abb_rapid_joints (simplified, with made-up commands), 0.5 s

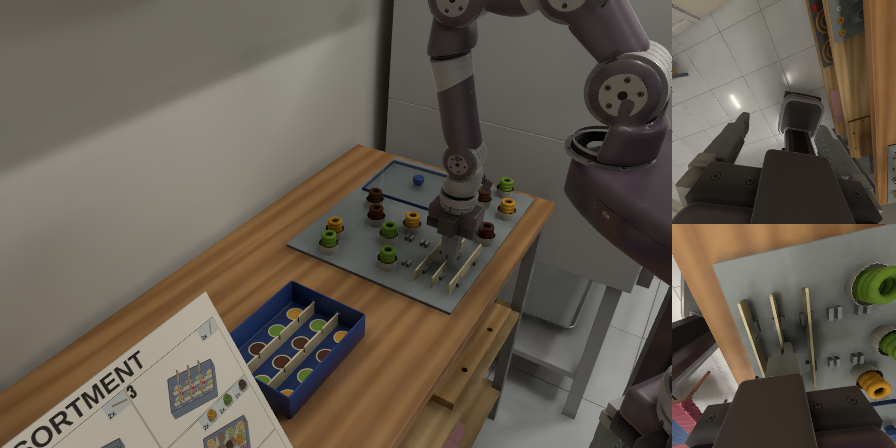R joints 56 40 49 107 0 -16 -88, 186 -376 34, 0 -1 -100, 53 -85 1, 2. L joints 7 24 11 110 0 35 -7, 426 231 267, 0 0 -100, 0 -100 0, 94. Torso joints 814. Base. Camera 763 351 727, -34 -75 -56, -91 41 0
T_ROB_R: MoveAbsJ [56.2,39.6,49.0,106.8,-0.2,-15.9,-88.0], v10, fine, tool0;
T_ROB_R: g_MoveTo 1.9;
T_ROB_L: MoveAbsJ [6.7,24.1,10.6,110.3,-0.1,35.0,-6.6], v10, fine, tool0;
T_ROB_L: g_MoveTo 94.0;
Set_torso [813.9];
Set_base [0.0,0.0,0.0];

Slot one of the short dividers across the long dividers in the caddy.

T_ROB_R: MoveAbsJ [56.2,31.9,47.3,113.3,-0.3,-12.9,-87.9], v80, fine, tool0;
T_ROB_R: g_MoveTo 0.2;
T_ROB_L: MoveAbsJ [6.7,24.0,10.7,110.3,-0.1,35.0,-6.6], v10, fine, tool0;
